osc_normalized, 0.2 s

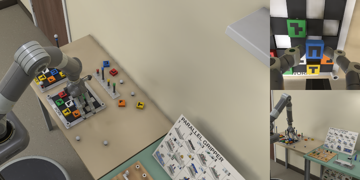R 493 22 65, -1 -5 -100, -9 -99 5, 36, tips 0 -31 176, 30 116 164, 0 27 178, -30 116 164. Base. Camera 18 -880 1476, 43 43 -79, 75 -66 5

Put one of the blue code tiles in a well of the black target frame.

[-0.001, 0.003, -0.002, 0.000, 0.000, 0.000, 0.72, 0.000, 0.000, 0.000, 0.000, 0.000, 0.000, 0.000, 0.000, 0.000, 0.000, 0.000, 0.000, 0.000, 0.000, 0.000]
